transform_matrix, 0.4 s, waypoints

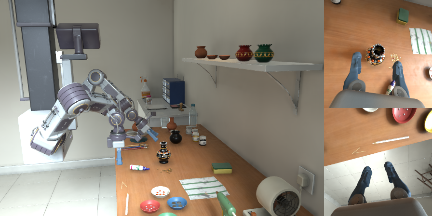R 310 -191 170, 0 0 -100, 0 -100 0, 30. L 516 132 151, 70 -12 -71, -17 -98 0, 72. Base. Camera 302 -1251 611, 18 96 -21, 98 -18 -1
right matrix: 1.000 0.003 0.000 0.310 0.003 -1.000 -0.002 -0.191 0.000 0.002 -1.000 0.170; gripper: 0.030
left matrix: 0.697 -0.174 0.695 0.516 -0.123 -0.985 -0.123 0.132 0.706 0.000 -0.708 0.151; gripper: 0.072
base: 0.000 0.000 0.000

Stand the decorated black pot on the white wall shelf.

right matrix: 1.000 0.005 0.002 0.310 0.005 -1.000 -0.001 -0.191 0.002 0.001 -1.000 0.170
left matrix: 0.697 -0.174 0.696 0.562 -0.123 -0.985 -0.123 0.123 0.707 0.001 -0.708 0.106
